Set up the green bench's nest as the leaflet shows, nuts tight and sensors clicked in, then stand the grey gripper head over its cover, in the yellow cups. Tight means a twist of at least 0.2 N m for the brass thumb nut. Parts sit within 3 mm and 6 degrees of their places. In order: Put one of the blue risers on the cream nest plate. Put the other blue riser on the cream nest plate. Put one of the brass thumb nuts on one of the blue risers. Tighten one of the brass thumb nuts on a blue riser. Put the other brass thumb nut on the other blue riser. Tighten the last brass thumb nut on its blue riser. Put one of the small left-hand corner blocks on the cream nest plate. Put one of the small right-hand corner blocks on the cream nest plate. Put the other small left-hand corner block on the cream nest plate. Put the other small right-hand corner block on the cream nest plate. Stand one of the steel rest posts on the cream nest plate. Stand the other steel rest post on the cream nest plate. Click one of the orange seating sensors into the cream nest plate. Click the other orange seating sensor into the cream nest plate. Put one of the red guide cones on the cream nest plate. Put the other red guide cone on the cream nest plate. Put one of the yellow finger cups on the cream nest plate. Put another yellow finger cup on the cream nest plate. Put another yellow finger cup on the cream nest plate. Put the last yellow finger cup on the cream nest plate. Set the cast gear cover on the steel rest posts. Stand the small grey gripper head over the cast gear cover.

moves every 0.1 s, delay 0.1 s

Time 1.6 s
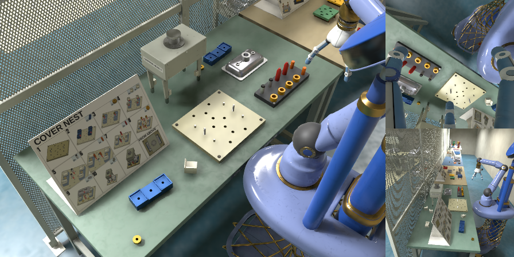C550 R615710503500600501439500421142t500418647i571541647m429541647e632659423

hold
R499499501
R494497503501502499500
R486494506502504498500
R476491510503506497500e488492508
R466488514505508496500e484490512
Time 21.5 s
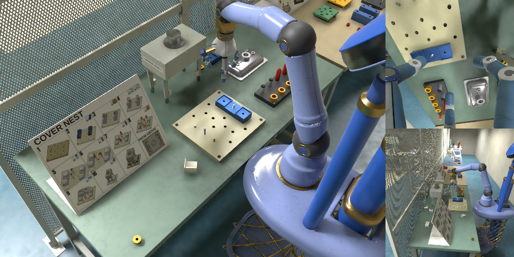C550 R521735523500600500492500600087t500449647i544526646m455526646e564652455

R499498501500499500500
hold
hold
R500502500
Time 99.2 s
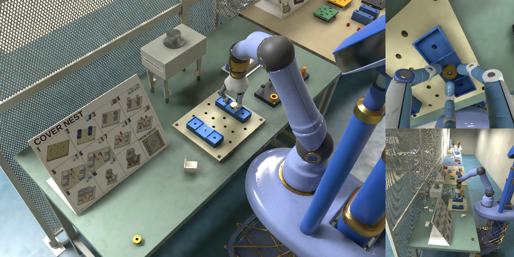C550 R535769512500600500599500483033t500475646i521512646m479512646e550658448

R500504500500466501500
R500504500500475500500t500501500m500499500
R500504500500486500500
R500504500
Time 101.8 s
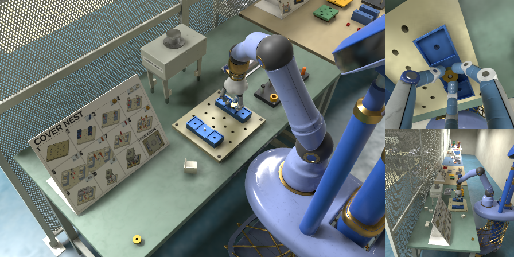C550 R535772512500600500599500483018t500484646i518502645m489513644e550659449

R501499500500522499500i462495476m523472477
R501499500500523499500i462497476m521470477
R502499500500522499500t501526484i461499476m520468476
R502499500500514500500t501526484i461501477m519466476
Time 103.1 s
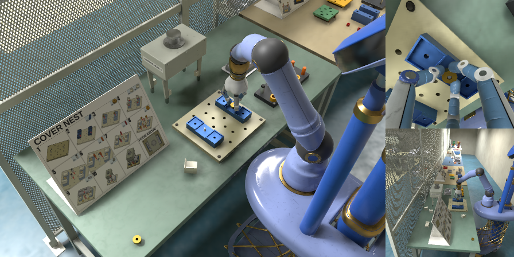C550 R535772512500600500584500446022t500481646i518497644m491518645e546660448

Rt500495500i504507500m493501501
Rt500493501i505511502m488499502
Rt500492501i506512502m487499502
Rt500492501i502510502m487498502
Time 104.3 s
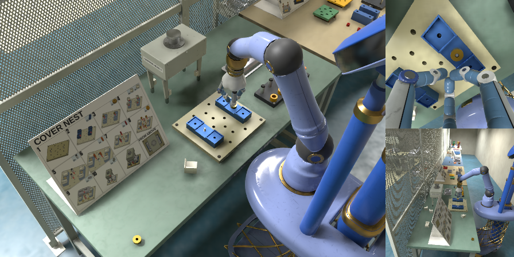C550 R531761504499600500590501456013t500483644i512507642m488507642e553655440

R470501451500475500500
R468503448499470500500i502501501
R468503448499467500500
R467504446499463500500
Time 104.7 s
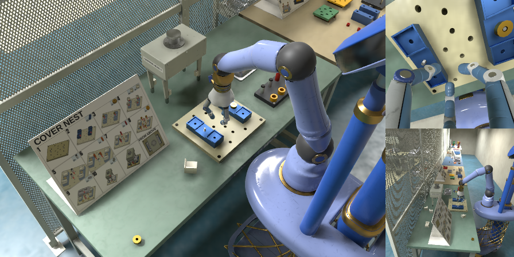C550 R518762483500600501600500494034t500475647i522513646m478513646e559652432

R467503447499461501500
R466503447499459501500
R466503446499457500500
R466503446499455500500
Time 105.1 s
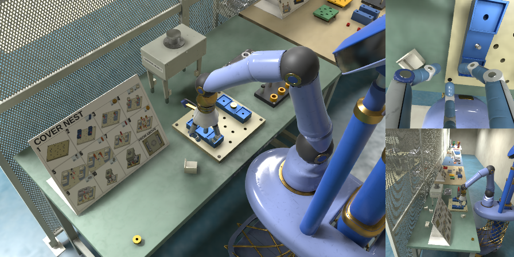C550 R503763461500600501587500548035t500474647i522513646m478513646e560651427

R466503446499455501500
R467503447499455501500
R466504446499455500500e481509484
R466504447499456500500e479511484
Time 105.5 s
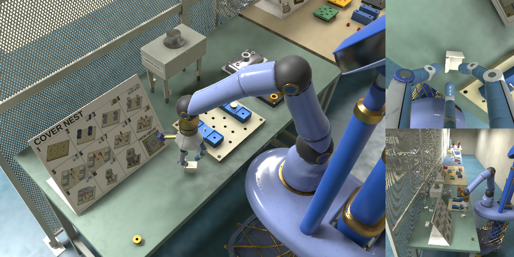C550 R490765438500600501540499592035t500474647i522513646m478513646e555654422

R465503447498457501500e479513485
R465503447498458501500
R465503446499460501500
R465504446499463501500
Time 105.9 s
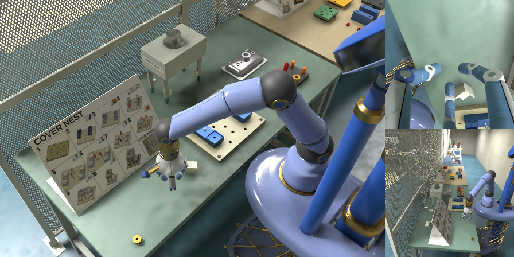C550 R475766415501600500479500598035t500474647i522513646m478513646e546659415

R466504447499466500500
R468504451499471500500
R470503454499476501500
R472503458499481501500
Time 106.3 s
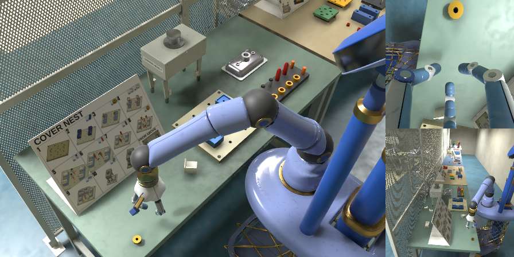C550 R462768393501600501437500578035t500474647i522513646m478513646e535668408

R476503464499486501500
R479502469499489501500
R483501475499492501500
R489501485
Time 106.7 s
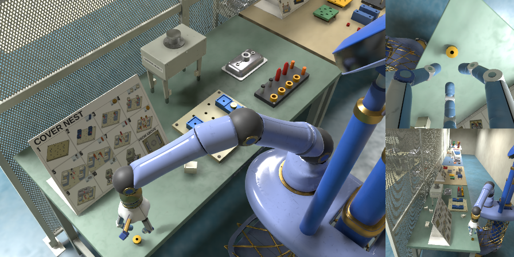C550 R453769379501600500424500565035t500474647i522513646m478513646e527679402

hold
hold
hold
R501515497t500496500i504502500m496502500
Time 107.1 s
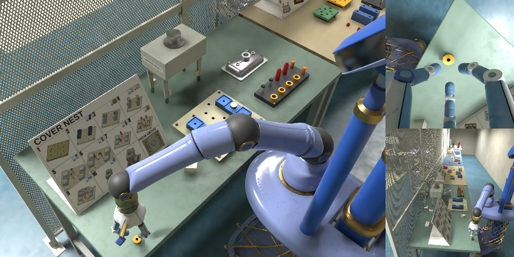C550 R451769376500600500422500562035t500474647i522513646m478513646e525683401

R501530494500499500500
R501533495i503502500
R501526498
R501515500
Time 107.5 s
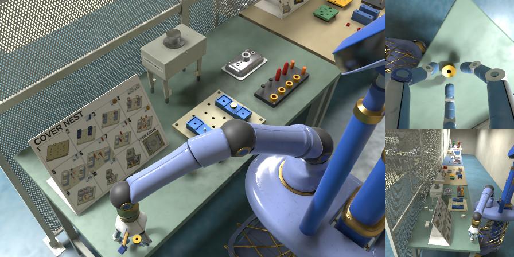C550 R451780374500600500421500562042t500471647i525515647m475515646e523686399

hold
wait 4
R500499500
hold
hold
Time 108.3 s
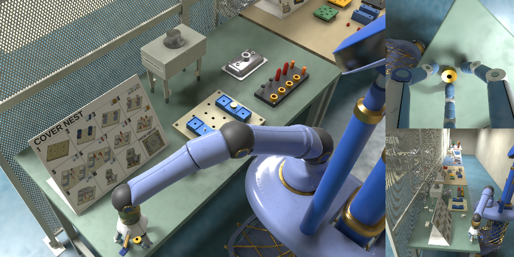C550 R451782374500600500421500562043t500471647i525515647m474515646e522688399

R500500500
hold
Rt500503500i498499500m502499500
Rt500506500i496498500m504498500
hold
Rt500506500i496498500m504498500
Rt500505500i496497500m504498500
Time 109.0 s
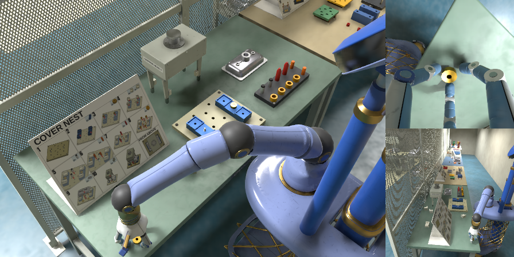C550 R451782374500600500421500562035t500476647i523513647m477513646e522688399

Rt500505500i496497500m504498500
Rt500506500i496497500m504497500
Rt500506500i496498500m504497500
Rt500503500i496498500m504497500
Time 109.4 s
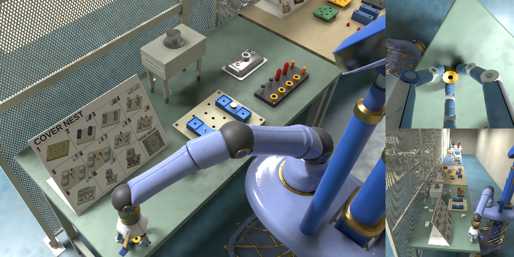C550 R451782374500600500421500562025t500482647i518510647m481511647e522688399

Rt500505498i495497498m505497498
Rt500513493i485491491m515491491
Rt500520488i476486484m524486484
R500498500t500521487i474485482m526485482
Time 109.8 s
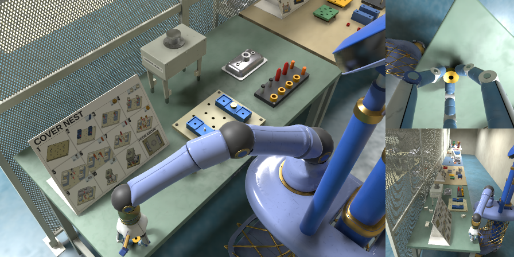C550 R451782374500600500421500562020t500484647i516509646m483510646e522688399

R500489500t500520488m525485483
R500479501t500519489
R504472507500494500500t500517491i477488486m522485486
R509471517500488500500t500513494i481492490m517487490
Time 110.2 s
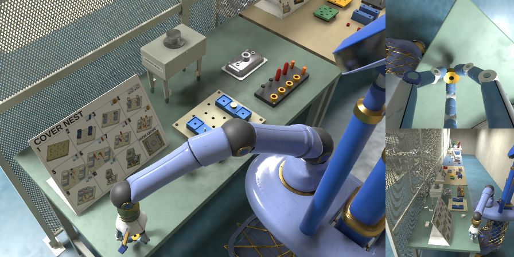C550 R451777374500600500421500561019t500486646i517508646m484511646e523686399

R516476530500480500500
R522483542500472500500t500515492i478491488m519485487
R526489549500464499500t500518490i476490486m522484485
R527492552500458499500t500520489i474488484m525483483
